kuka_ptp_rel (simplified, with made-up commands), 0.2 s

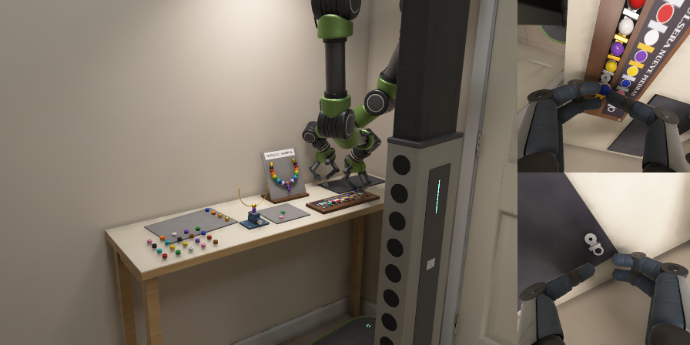R joints -13 14 55 -29 -94 -35, 492 -188 832, 13 -3 -99, 57 82 5, 22, tips 0 -20 130, 12 19 131, -12 18 131. L joints -72 -1 77 -39 -65 -86, 254 -137 847, -4 -13 -99, 99 11 -5, 5, tips 0 12 129, 12 -12 131, -12 -9 129. Torso joints 828. Base. Camera -921 1343 1487, 74 -61 -29, -63 -77 -1

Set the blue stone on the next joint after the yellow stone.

R: PTP_REL {A1 0.09, A2 -0.20, A3 0.67, A4 0.05, A5 -0.80, A6 -0.64}
R: GRIP(21.7)
L: PTP_REL {A1 0.01, A2 0.22, A3 -1.06, A4 -0.24, A5 0.65, A6 0.56}
L: GRIP(1.7)
